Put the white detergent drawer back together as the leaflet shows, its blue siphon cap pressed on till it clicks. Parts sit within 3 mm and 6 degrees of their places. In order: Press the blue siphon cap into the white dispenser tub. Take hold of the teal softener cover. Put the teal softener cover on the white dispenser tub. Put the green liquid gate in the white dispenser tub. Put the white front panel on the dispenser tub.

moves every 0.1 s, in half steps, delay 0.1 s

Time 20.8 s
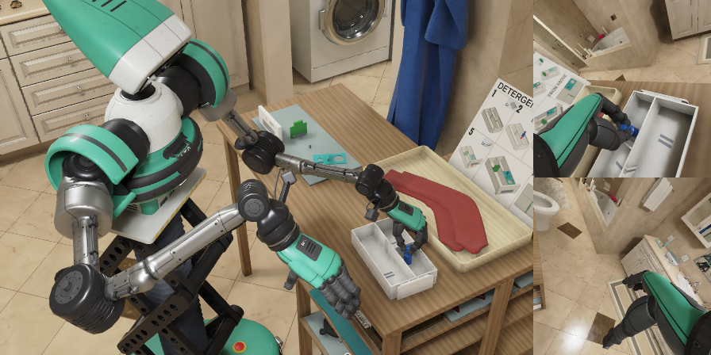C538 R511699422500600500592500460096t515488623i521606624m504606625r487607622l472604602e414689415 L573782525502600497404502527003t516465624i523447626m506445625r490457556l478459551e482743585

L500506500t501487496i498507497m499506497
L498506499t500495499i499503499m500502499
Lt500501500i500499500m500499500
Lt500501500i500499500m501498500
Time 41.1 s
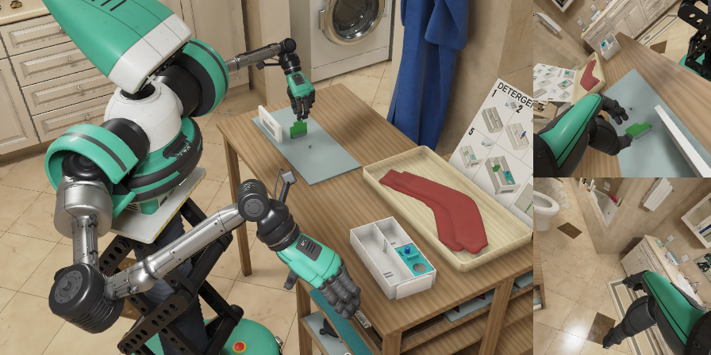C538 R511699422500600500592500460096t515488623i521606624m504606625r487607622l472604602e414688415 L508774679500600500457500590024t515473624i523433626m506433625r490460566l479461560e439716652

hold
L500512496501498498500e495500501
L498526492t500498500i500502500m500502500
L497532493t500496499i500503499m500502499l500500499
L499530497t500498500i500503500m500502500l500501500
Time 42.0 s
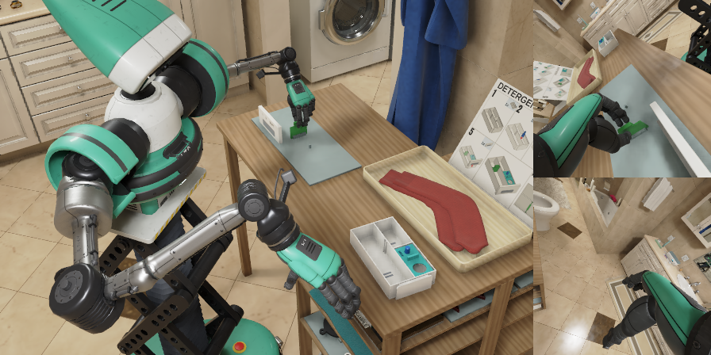C538 R511699422500600500592500460096t515488623i521606624m504606625r487607622l472604602e414689415 L508781678500600500456500590013t515468624i523440625m506439625r490460566l479462560e439718651

Lt500497500m500505500
Lt500496500i500506500m500505500
Li500506500m500505500
Lt500501500i500501499m500505500
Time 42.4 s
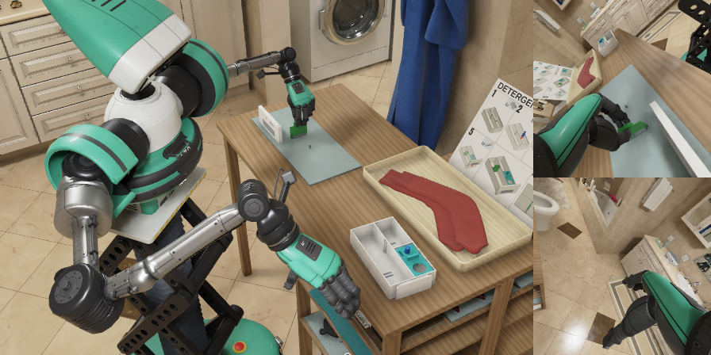C538 R511699422500600500592500460096t515488623i521606624m504606625r487607622l472604602e414689415 L508781678500600500456500590006t515466624i524445626m506444626r490460566l478461560e439718651

Lt500497499i499503498m500501499
Lt501491497i499504498m500502498r500500498l501500498
Lt501485495i499505498m500502497r500500497
L500488500t501487496i499506498m500504498l501500497
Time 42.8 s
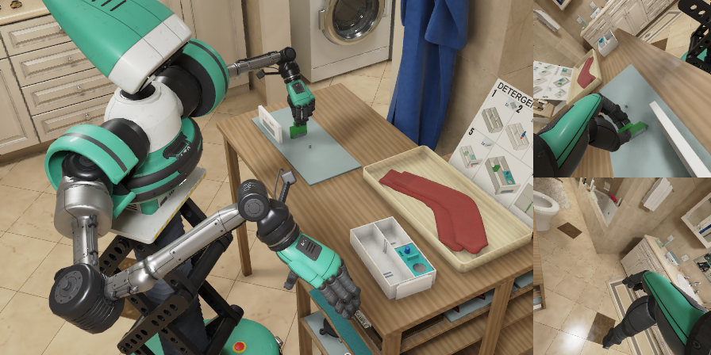C538 R511699422500600500592500460096t515488623i521606624m504606625r487607622l472604602e414689415 L508781678500600500456500590005t515466624i524446626m506446625r490460565l479461559e439718651

L500470500r500500497
L499444497m499505498r500500497l501500498
L500424493l500500498
L507426472r500500497l500500498
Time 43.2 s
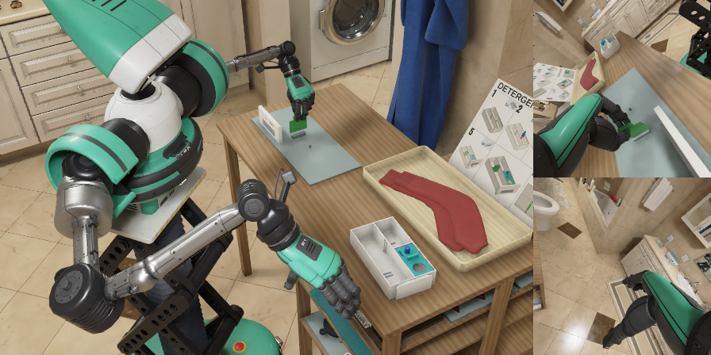C538 R511699422500600500592500460096t515488623i521606624m504606625r487607622l472604602e414689415 L508773678501600501456500590004t515465624i524447626m506445625r490460562l479461556e437717651

L519450437
L527476409r500499497l500499498e477510491
L530492395e481514489
L532498391497500501500e488516488
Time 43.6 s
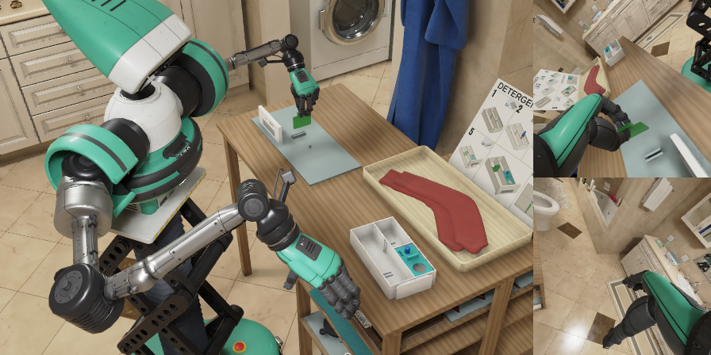C538 R511699422500600500592500460096t515488623i521606624m504606625r487607622l472604602e414688415 L512764665500600501456499590004t515465624i524447626m506445625r490460559l479460553e433716651

L532500391r500499498l500499498e497518489
L532500391e502514492
L532500391
L534500392t502489497r499499499l500499499
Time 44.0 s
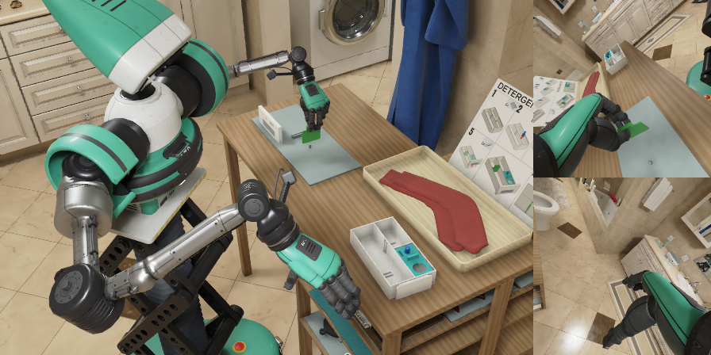C538 R511699422500600500592500460096t515488623i521606624m504606625r487607622l472604602e414689415 L519764643500600500456500590004t515464624i524447626m506445625r490459557l478459551e431719649

L534500392
L531500393
L531498393
L533498394
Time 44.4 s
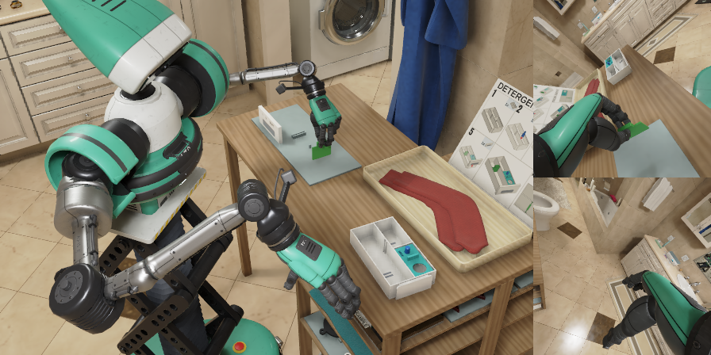C538 R511699422500600500592500460096t515488623i521606624m504606625r487607622l472604602e414689415 L526764621500600500456500590004t515464624i524446626m506445625r490458556l478458551e435721648

L534498392500500500500
L534500392
L534500392
L533500394
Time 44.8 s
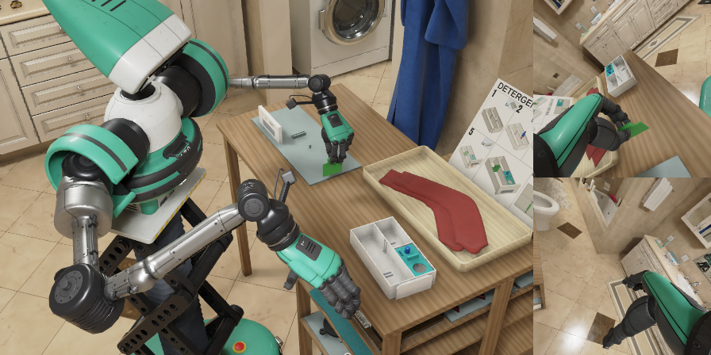C538 R511699422500600500592500460096t515488623i521606624m504606625r487607622l472604602e414689415 L533764599500600500456499590004t515464624i524446626m506445625r490458556l478458551e445721649

L533498394
L535498395
L535498395
L535500395499498497500
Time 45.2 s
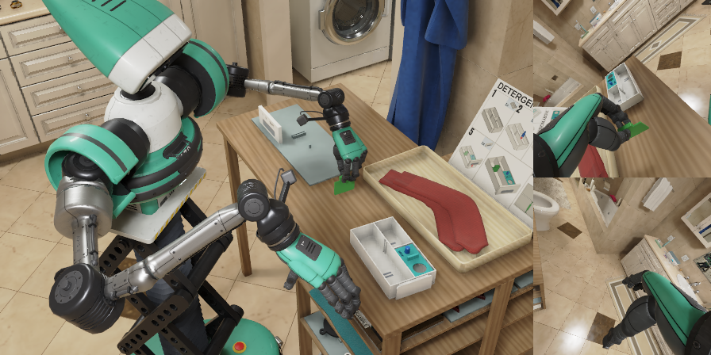C538 R511699422500600500591500460096t515488623i521606624m504606625r487607622l472604602e414689415 L539764578500600500457499590003t515464624i524446626m506445625r490458556l478458551e460720647

L535500395
L535498395
L536498393
L536500393
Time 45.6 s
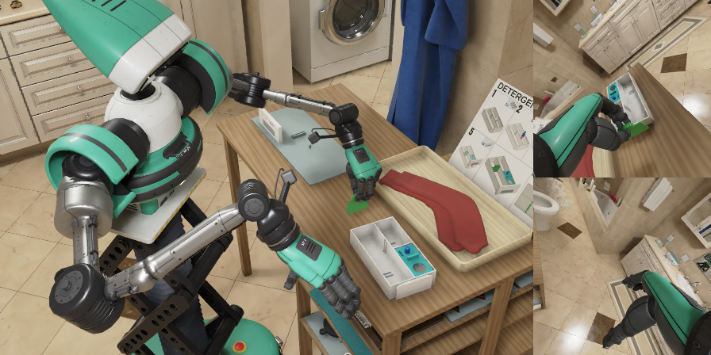C538 R511699422500600500592500460096t515488623i521606624m504606625r487607622l472604602e414689415 L546764556500600500456500590003t515464624i524446626m506445625r490458556l478458551e476724637

L536500393
L531506409500504500500
L521516433500514500500
L513520463499518497500
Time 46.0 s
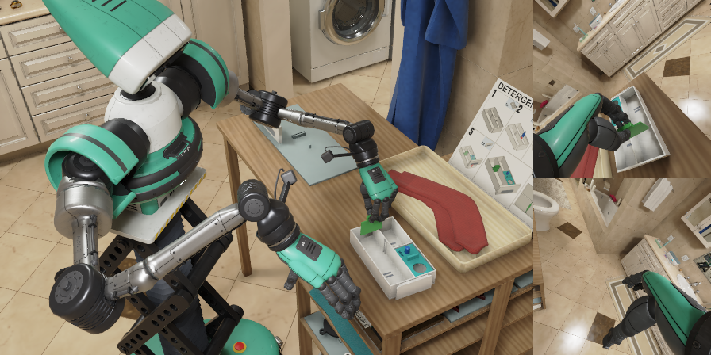C538 R511699422500600500592500460096t515488623i521606624m504606625r487607622l472604602e414689415 L552765536499600500458499591003t515464624i524446626m506445625r490458556l478458551e487730620

L505516487499514497500
L503510499498508499500
hold
hold
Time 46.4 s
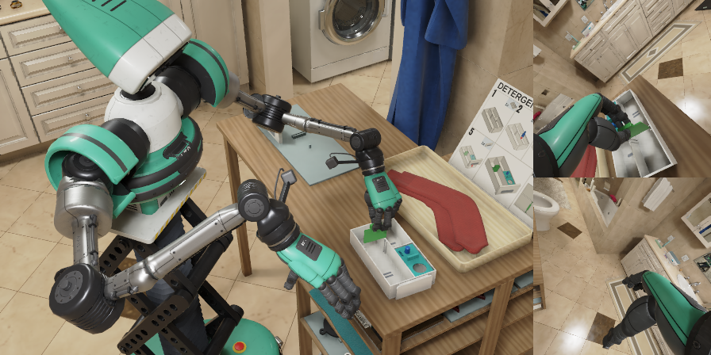C538 R511699422500600500592500460096t515488623i521606624m504606625r487607622l472604602e414689415 L554768533500600500466500594003t515464624i524446626m506445625r490458556l478458551e489731615

hold
L500500500
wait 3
L497504501500496500500
L496508502497490501500
L499512502
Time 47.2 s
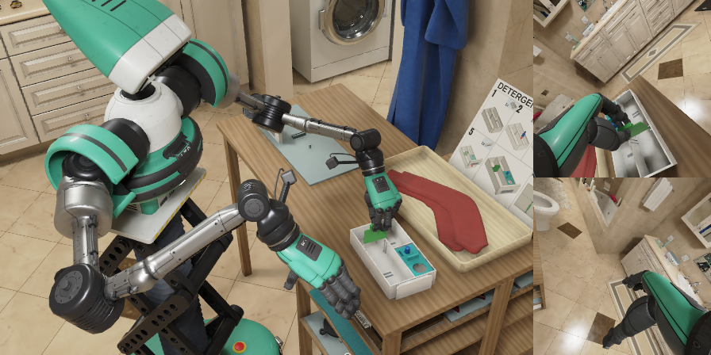C538 R511699422500600500592500460096t515488623i521606624m504606625r487607622l472604602e414689415 L553769533500600500466501594003t515464624i524446626m506445625r490458556l478458551e489731615

L505514499
L505516499
L500512500
L497508501
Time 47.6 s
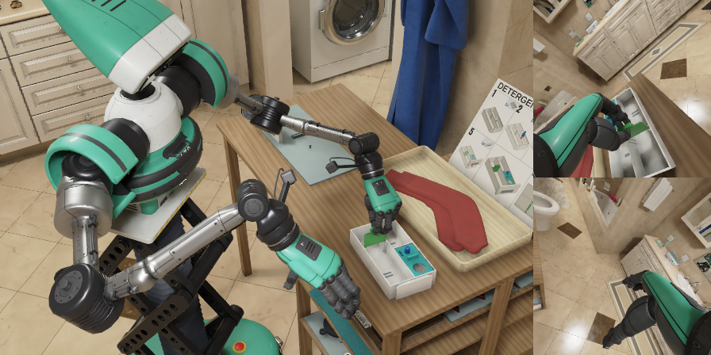C538 R511699422500600500592500460096t515488623i521606624m504606625r487607622l472604602e414689415 L554771533500600498462502593003t515464624i524446626m506445625r490458556l478458551e488732615

hold
Li498507497r500499500
hold
hold
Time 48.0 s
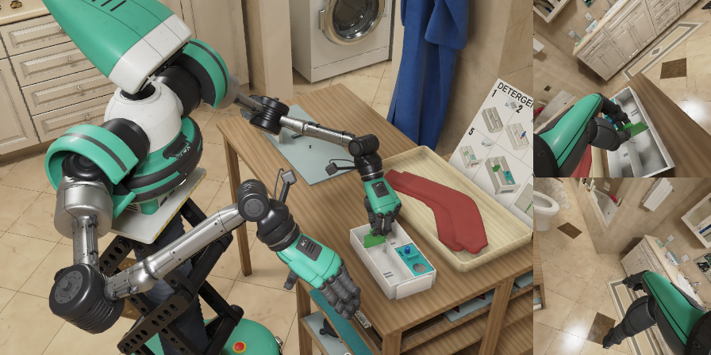C538 R511699422500600500592500460096t515488623i521606624m504606625r487607622l472604602e414689415 L554773533500600498462501593003t515464624i524447626m506445625r490458556l478458551e487732615

L500514500
L500530500
L500540500
L500538500
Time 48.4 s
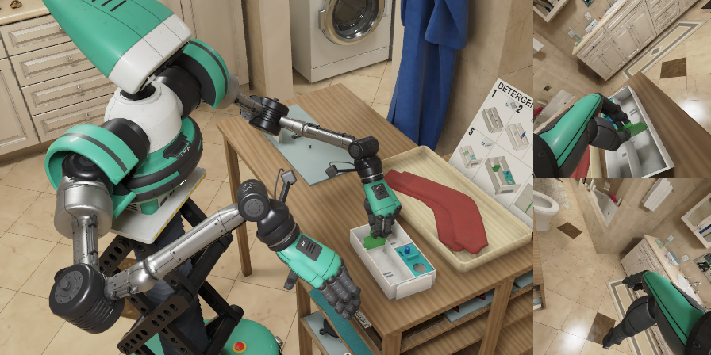C538 R511699422500600500592500460096t515488623i521606624m504606625r487607622l472604602e414689415 L554775533500600498462501593003t515465624i524447625m506445625r490457556l478458551e487733615

L500530500
L500520500
L500512500
L500510500
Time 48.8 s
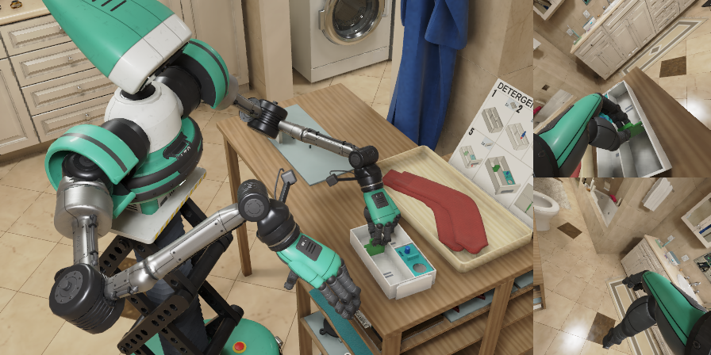C538 R511699422500600500592500460096t515488623i521606624m504606625r487607622l472604602e414689415 L554782533500600498462501593003t515465624i524447625m506445625r490457556l478458551e486734614

hold
hold
hold
L499502502t502491497i499505498m500504498
L499500502t501497499i500502499m500501499
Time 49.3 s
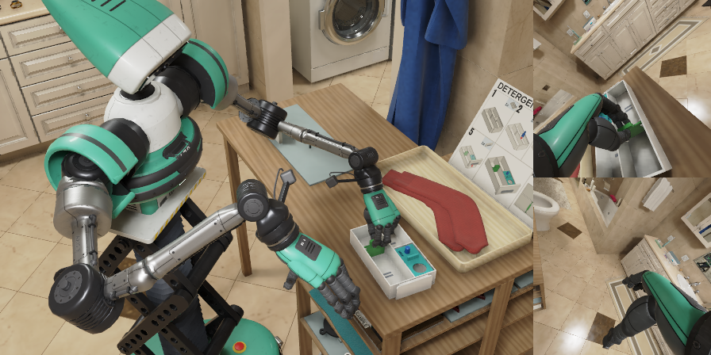C538 R511699422500600500592500460096t515488623i521606624m504606625r487607622l472604602e414689415 L554783533500600498462502593003t515465624i524447625m506446625r490457556l478458551e486734614

Lt500501500i500499500m500499500
L500498500t500501500i500499500m500499500
Lt500502500i500498500m500498500
Lt500502500i500497500m500497500
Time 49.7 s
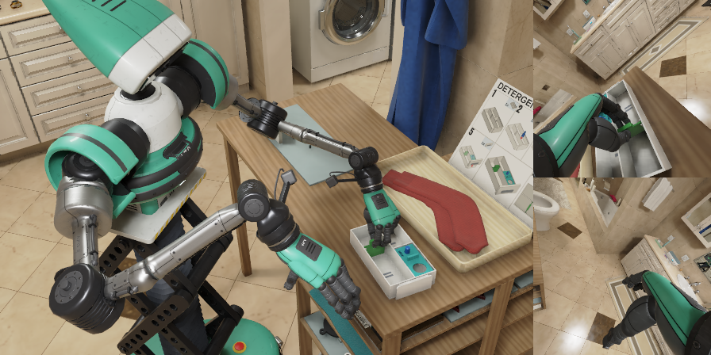C538 R511699422500600500592500460096t515488623i521606624m504606625r487607622l472604602e414689415 L554782533500600498462501593007t515466624i524445625m506444625r490457556l478458551e486734614

L500498500t500504500i500496500m500496500
Lt500502500i500494500m500495500r500501502l500501501
Lt501500500r500503503l501502505
L500488500t500499500r500502506l500502503
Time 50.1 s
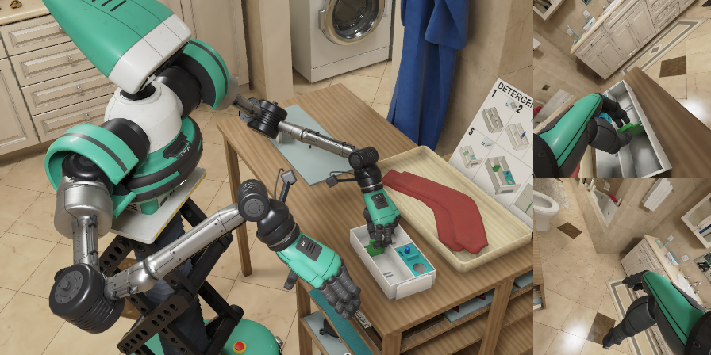C538 R511699422500600500592500460096t515488623i521606624m504606625r487607622l472604602e414689415 L554782533500600498462501593015t515470624i524440625m506440625r490458557l478458551e486734614

L500470500i499499500r500501504l501502506
L500452500
L499444502r500500502l501501504
L499434502t500502500i500497500m500497500r500500502
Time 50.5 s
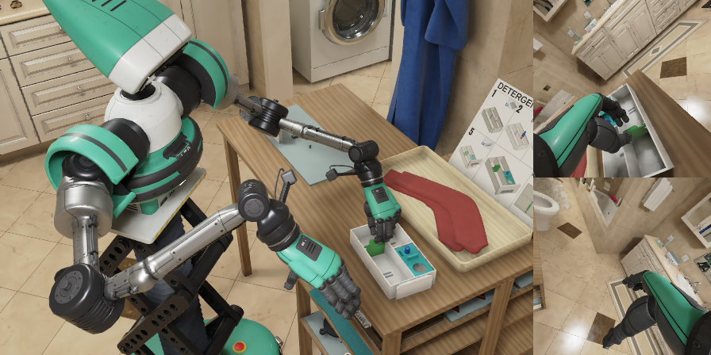C538 R511699422500600500592500460096t515488623i521606624m504606625r487607622l472604602e414689415 L554776533500600498462502593015t515469624i523438625m506438625r490460562l478461557e487733615

L498422499r500500502l500500502
L500412500t500505500i500495500m500495500r500500502
L500406500r500500502
L499418502t500504500i500496500m500496500r500500502
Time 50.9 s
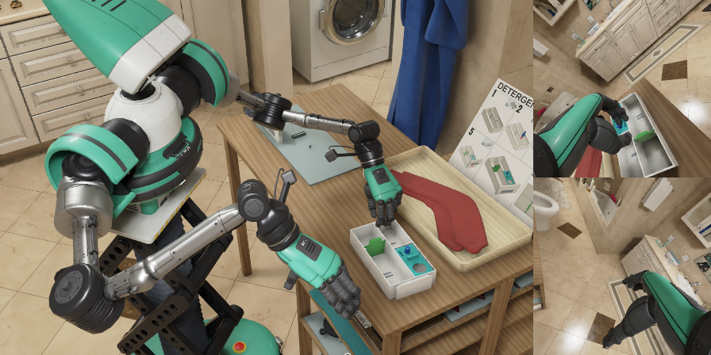C538 R511699422500600500592500460096t515488623i521606624m504606625r487607622l472604602e414689415 L554760533500600498462502593022t515472624i524434625m506434625r490460564l478461560e490730616

L497436501
L500460500t500502500
L500476500
L500490500
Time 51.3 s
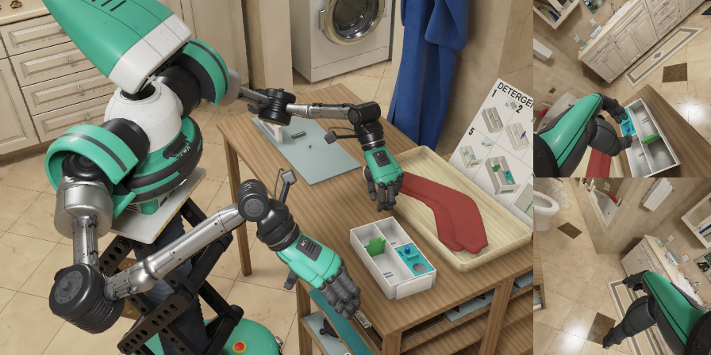C538 R511699422500600500592500460096t515488623i521606624m504606625r487607622l472604602e414689415 L554748533500600498462502593028t515475624i524431625m506431625r490460566l478461560e493726616

L500496500
hold
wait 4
L503500502500500496500
L512502503502502489500
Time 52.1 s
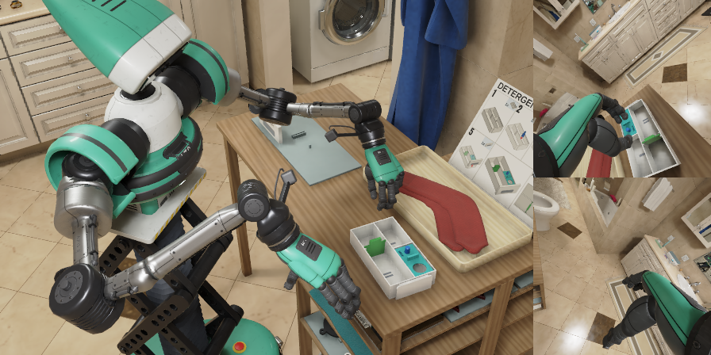C538 R511699422500600500592500460096t515488623i521606624m504606625r487607622l472604602e414689415 L554747533500600498462502593029t515475624i524431625m506431625r490460566l478461560e494726616

L521502503503504483500
L530502504504506474500e502486515
L538502506506508466500e503478525
L545502511506510459500e502474532
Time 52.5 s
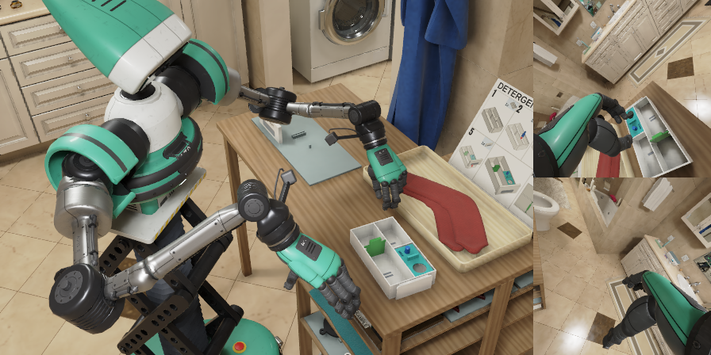C538 R511699422500600500592500460096t515488623i521606624m504606625r487607622l472604602e414689415 L558748534511599500465504594029t515475624i524431625m506431625r490460566l478461560e494725617

L552502515507514453500e501474533
L555498521511516446500e498470538
L560496529514518441500e497466540
L564490538517520436500e494460545
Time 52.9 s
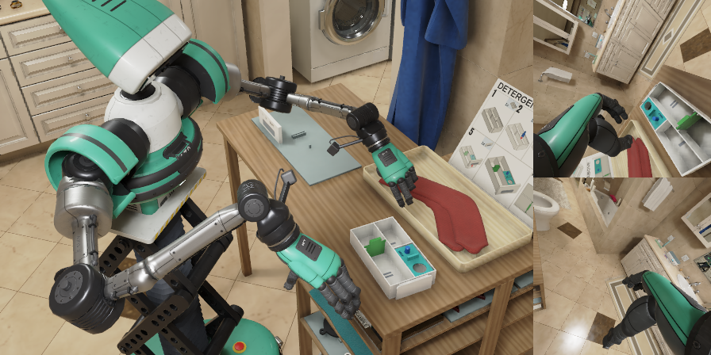C538 R511699422500600500592500460096t515488623i521606624m504606625r487607622l472604602e414689415 L570748537542591504476507597029t515475624i524431625m506431625r490460566l478461560e494719623

L565488551519522432500e492454549
L564484564523522430500e487450553
L559482577526524429500e482446554
L548478584530528430500e477442554
